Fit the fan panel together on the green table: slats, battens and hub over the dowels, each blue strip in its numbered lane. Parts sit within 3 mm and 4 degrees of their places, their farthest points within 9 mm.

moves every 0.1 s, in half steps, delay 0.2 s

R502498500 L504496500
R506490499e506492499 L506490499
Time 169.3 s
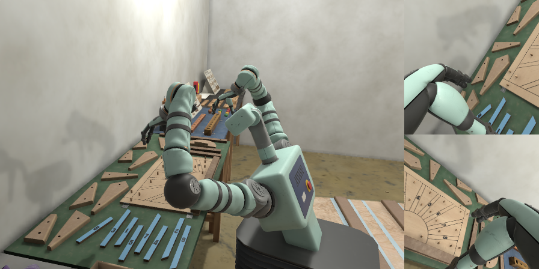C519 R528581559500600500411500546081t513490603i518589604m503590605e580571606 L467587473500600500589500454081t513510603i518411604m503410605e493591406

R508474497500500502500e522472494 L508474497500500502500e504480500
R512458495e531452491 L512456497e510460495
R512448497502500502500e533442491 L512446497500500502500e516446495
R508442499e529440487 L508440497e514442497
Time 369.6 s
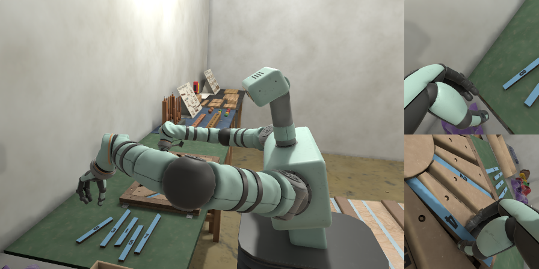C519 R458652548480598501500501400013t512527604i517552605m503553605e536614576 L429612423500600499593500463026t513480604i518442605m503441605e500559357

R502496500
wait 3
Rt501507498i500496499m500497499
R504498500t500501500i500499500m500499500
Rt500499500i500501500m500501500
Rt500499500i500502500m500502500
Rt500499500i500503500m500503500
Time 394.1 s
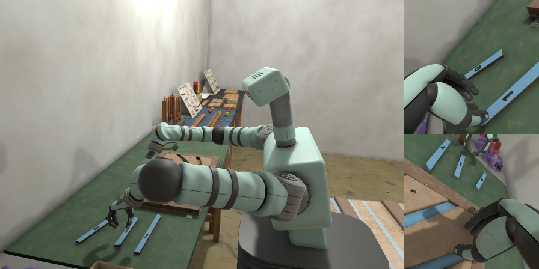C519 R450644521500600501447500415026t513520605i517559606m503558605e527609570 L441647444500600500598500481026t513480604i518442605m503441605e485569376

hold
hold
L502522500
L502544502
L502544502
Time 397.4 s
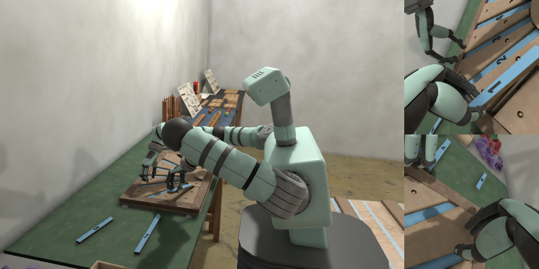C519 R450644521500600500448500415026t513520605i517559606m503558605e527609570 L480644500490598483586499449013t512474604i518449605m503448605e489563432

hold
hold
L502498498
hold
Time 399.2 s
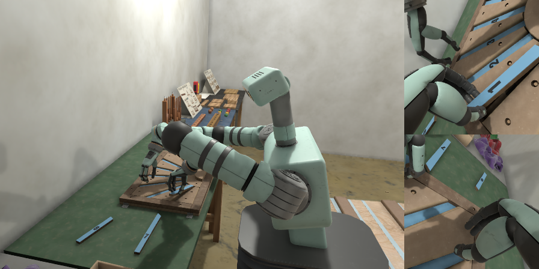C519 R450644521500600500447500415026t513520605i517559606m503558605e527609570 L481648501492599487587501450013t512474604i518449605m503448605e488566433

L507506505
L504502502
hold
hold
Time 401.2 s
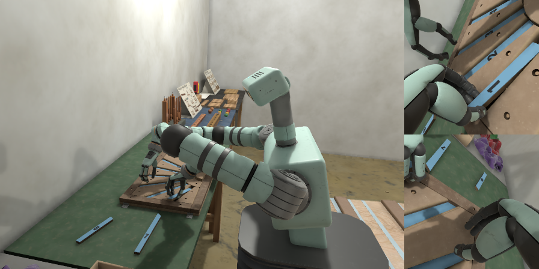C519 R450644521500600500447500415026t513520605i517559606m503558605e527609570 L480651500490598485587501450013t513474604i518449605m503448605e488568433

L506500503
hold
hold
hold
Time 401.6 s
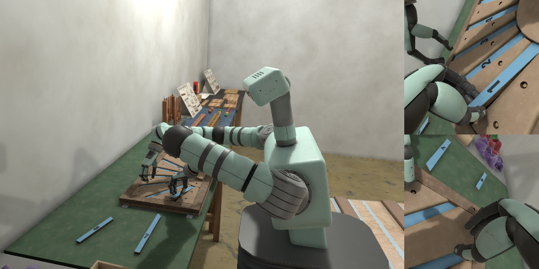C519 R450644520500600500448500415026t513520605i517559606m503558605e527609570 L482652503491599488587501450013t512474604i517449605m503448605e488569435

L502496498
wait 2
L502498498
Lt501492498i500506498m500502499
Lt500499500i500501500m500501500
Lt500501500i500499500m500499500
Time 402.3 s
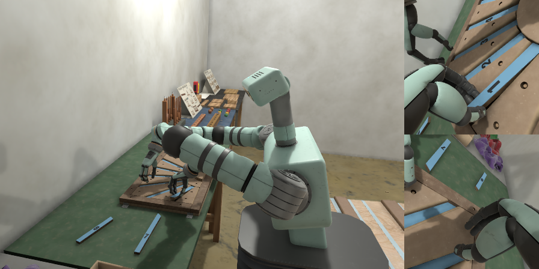C519 R450644520500600500447500415026t513520605i517559606m503558605e527609570 L482652503491599488587501450013t512474604i518449605m503448605e488569435

Lt500501500i500498500m500498500
Lt500501500i500497500m500497500
Lt500502500i500497500m500497500
L502498498t500503500i500496500m500497500
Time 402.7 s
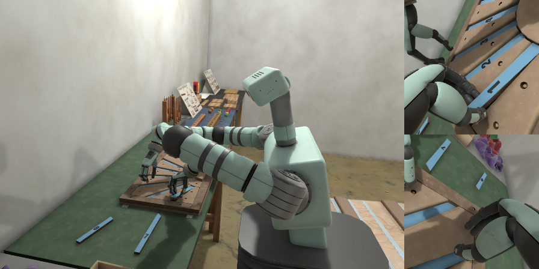C519 R450644521500600500447500415026t513520605i517559606m503558605e527609570 L482652503491599488587501450016t512476604i518448605m503447605e488569435

Li500496500
Lt500501500i500496500
hold
hold
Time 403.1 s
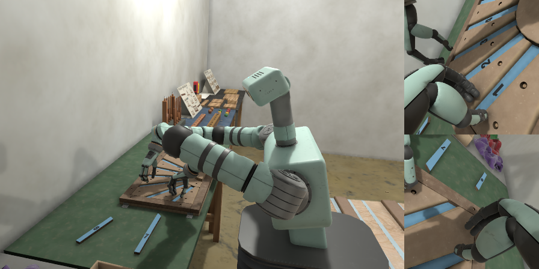C519 R450644520500600500447500415026t513520605i517559606m503558605e527609570 L482652503491599488587501450022t512479604i518445605m503443605e488570435

L493474485
L481454468500498500500t500501500i500496501m500499500
L467460441502496498500t501501500i500498500
R503496494500502500500 L451474418504496498500m500498500
R506498477500512500500 L442488409504496498500
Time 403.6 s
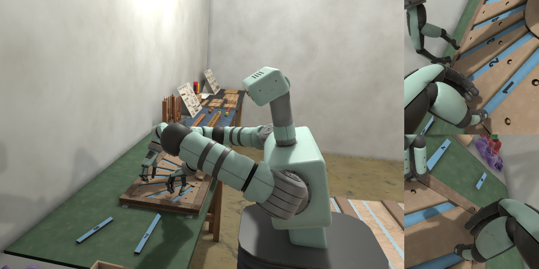C519 R450644521500600500447500415026t513520605i517559606m503558605e527609570 L480647500492599488587501451024t512479604i518442605m503443605e487566430

R509498461500522500500 L441496407504496498500
R513496449500528500500 L443498407504496498500
R515496438500534500500 L443496407504494498500
R516496434500536500500 L441496407504494498500
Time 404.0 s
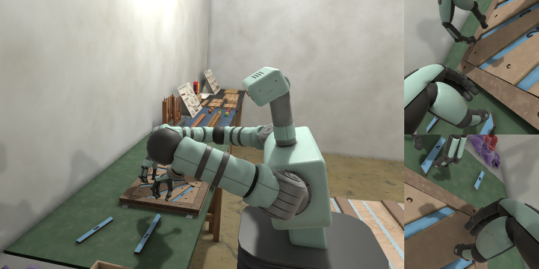C519 R451645516500600500440500420026t513520605i517559606m503558605e527609570 L467644481494599491588501453026t513479604i518441605m503441605e482565408

R516496434500536500500 L441498407504496498500e510510413
R514496434500536500500 L443498407504496498500e517506418
R514496434498536500500 L444498409504496498500
R516496436498536500500 L442498409504496498500
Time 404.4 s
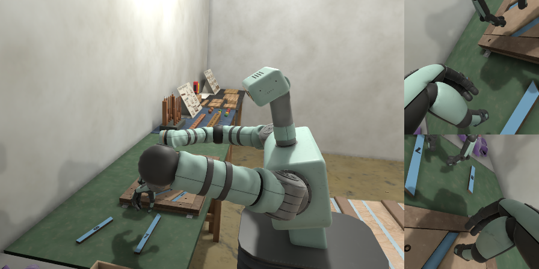C519 R454645502500600501421501439026t513520605i517559606m503558605e524608568 L454644461496600494590501456026t513479604i518441605m503441605e483566386

R516498436500538500500 L441498407504494498500
R516496434500538500500 L444496409504494498500
R516496434500538500500 L446498412504496498500
R516496432500538500500 L453496424504496500500
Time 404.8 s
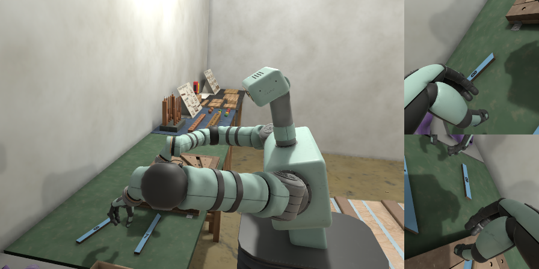C519 R457644488500600501407500463026t513520605i517559606m503558605e517607560 L441644440499600497591500460026t513479604i518441605m503441605e488569369

R518498430498538500500 L465496443e509502483
R518500430498540500500 L481496470500498500500
R518502432500542500500
R517510440500536500500
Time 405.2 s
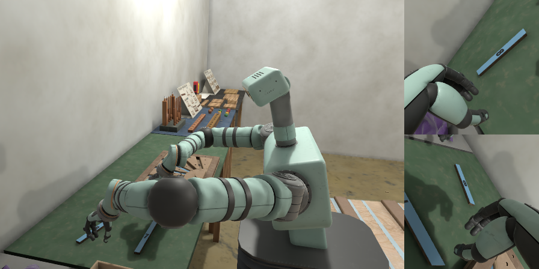C519 R460645473500600500400500491026t513520605i517559606m503558605e509605545 L430644423500600500592500462026t513479604i518441605m503441605e493570360

R512514455498526502500
R508508477498514502500
R505500493
hold
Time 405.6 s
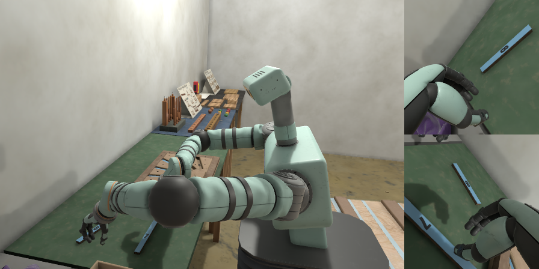C519 R462647459500600500402500518026t513520605i517559606m503558605e503603528 L429644422501600500593500463026t513479604i518441605m503441605e493570360

R502496502500500500500
hold
hold
hold
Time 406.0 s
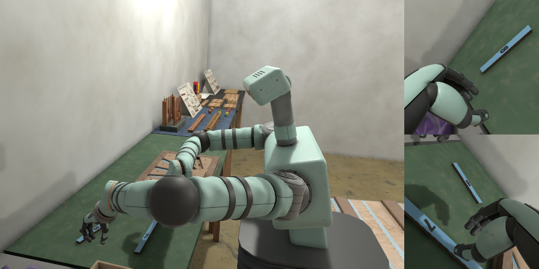C519 R463647458500600500402500520026t513520605i517559606m503558605e503603527 L429644422500600500593500463026t513479604i518441605m503441605e493570360

R502496504 L502496504
hold
L504496504
hold
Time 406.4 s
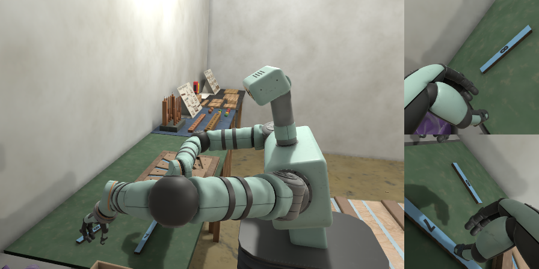C519 R462647459500600500402500520026t513520605i517559606m503558605e503603527 L429644422500600500593500463026t513479604i518441605m503441605e493570360

hold
R504520502
R504542502
R504542502 L502496502
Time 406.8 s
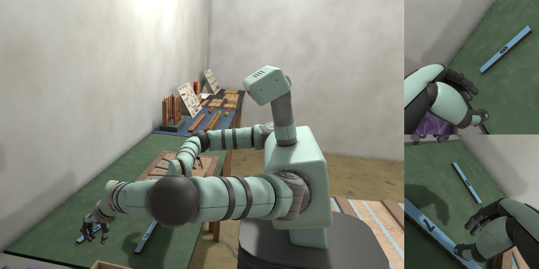C519 R462648459500600500402500520026t513520605i517559606m503558605e503603527 L429644423500600500593500463026t513479604i518441605m503441605e493570360

R502534502t500504500i500496500m500497500
R502526502t500506500i500494500m500495500
R504516502i500494500m500495500
R504506502t500505500i500494500m500495500
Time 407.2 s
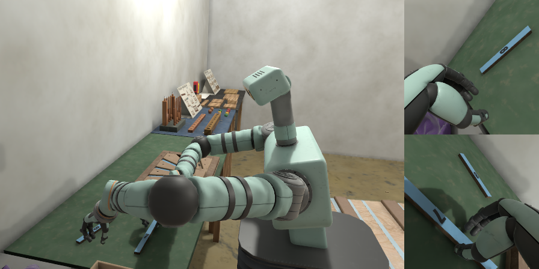C519 R463658459500600500402500520021t513523605i517556606m503556605e505609527 L429644423500600500593500463026t513479604i518441605m503441605e493570360

Rt500503499i500497499m500499499
Rt500508498i500495498m500498499
Rt501513495i500493497m500497498
Rt501514496i500492498
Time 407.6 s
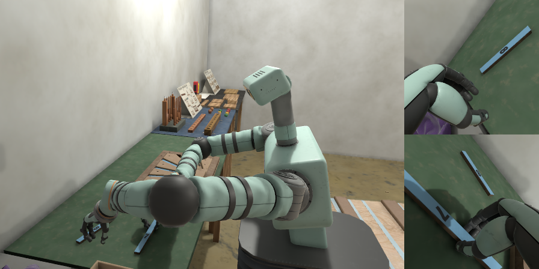C519 R463659459500600500402500520015t513525605i517552605m503553605e505610527 L429644423500600500593500463026t513479604i518441605m503441605e493570360

R502496502t501513496i500492498m500496499
R502484502
R502468502i499491497
R503446508
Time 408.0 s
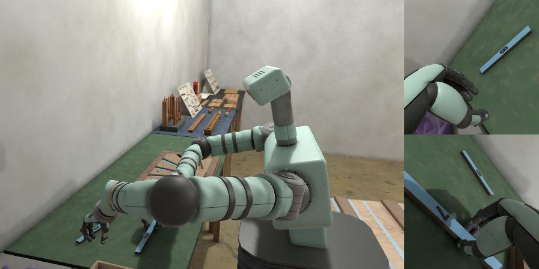C519 R463659459500600500402500520013t513527604i518552605m503553605e505610527 L429644423500600500593500463026t513479604i518441605m503441605e493570360

R504430520500498498500
R509432555502492498500
R514446593504488500500
R518470615504484500500
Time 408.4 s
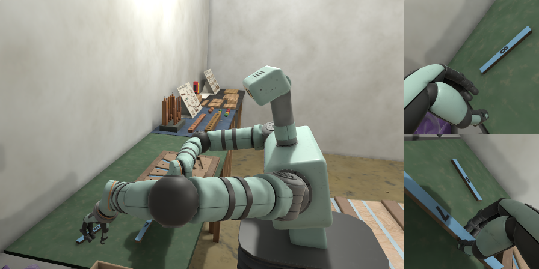C519 R463647462500600500402500518013t513527604i517552605m503553605e504604529 L429644423500600500593500463026t513479604i518441605m503441605e493570360

R517488621504482500500
R517496623504482500500e562514611
R519498623506482497500e574512606
R519498621506484497500
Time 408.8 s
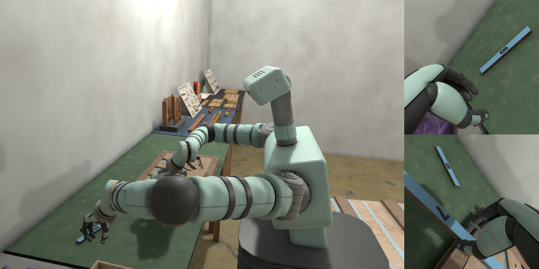C519 R466642487500600503400500506013t513527604i517552605m503553605e512601552 L429644423500600500593500463026t513479604i518441605m503441605e493570360

R517496621504484500500
R519500621504482502500
R519498623506482499500
R517498621506484499500
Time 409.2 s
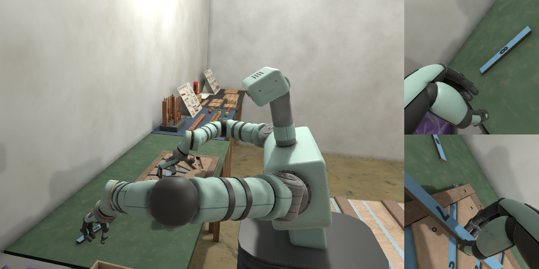C519 R470642514500600506400500492013t513527604i517552605m503553605e531601575 L429644423500600500593500463026t513479604i518441605m503441605e493570360

R517498619504484502500
R517498619506482501500
R519498619506482499500
R518498615504484500500
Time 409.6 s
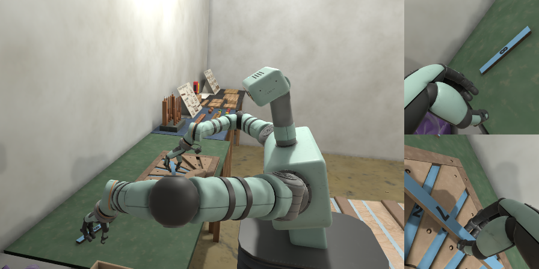C519 R474642541498600509402500479013t513527604i517552605m503553605e554595587 L429644423500600500593500463026t513479604i518441605m503441605e493570360

R516496611504484502500
R516496609506484501500
R516496609506484501500
R516500609504482502500
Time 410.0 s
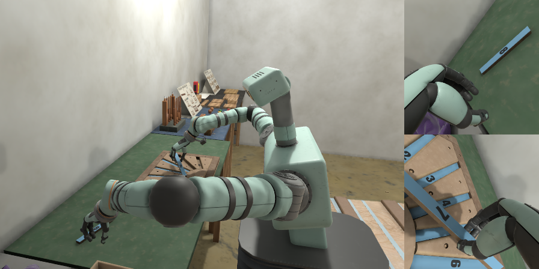C519 R478642567496599512406500467013t513527604i517552605m503553605e569587591 L429644423500600500593500463026t513479604i518441605m503441605e493570360

R515504603504482502500
R514510585504486502500
R512516563504490502500
R507510534
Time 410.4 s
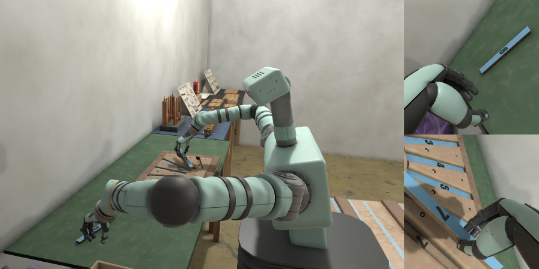C519 R481643591493599514410500456013t513527604i517552605m503553605e575584591 L429644423500600500593500463026t513479604i518441605m503441605e493570360

hold
hold
R504496496
hold
